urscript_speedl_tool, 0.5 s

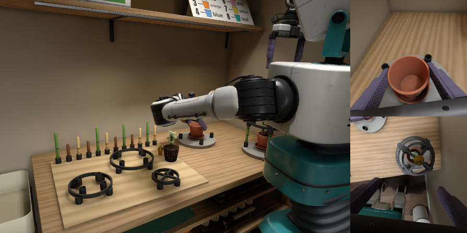R 466 52 1023, 0 100 0, 96 0 28, 128. L 140 397 1195, 48 64 60, 78 0 -62, 83. Base. Camera 483, 1 28 96, 100 -5 0

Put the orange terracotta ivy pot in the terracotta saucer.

speedl(in_tool([0.000, 0.000, 0.000, 0.00, 0.00, 0.00]), a=5) # right
rq_move(0) # right
speedl(in_tool([0.000, 0.000, 0.000, 0.00, -0.01, 0.00]), a=5) # left
rq_move(56) # left
set_base([0.000, 0.000, 0.000])
